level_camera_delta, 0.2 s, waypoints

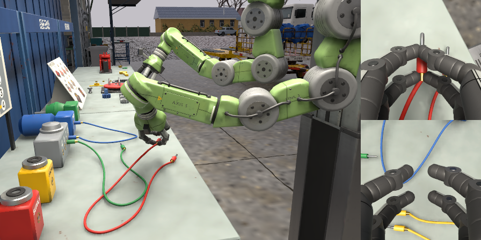R -183 228 1295, -57 77 -29, -45 0 89, 16, tips 18 -16 147, 18 16 146, -18 16 147, -18 -16 147. L -79 340 956, 12 76 64, 98 0 -19, 0, tips 18 2 145, 18 -6 147, -18 -7 146, -18 11 146. Base. Camera 427, 0 28 96, 100 1 0

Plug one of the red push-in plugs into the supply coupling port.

R500500500500500500499t500500500i500500500m500500500r500500500 L475494488500479500500t500461465i500556438m500553444r500446445 B500500500
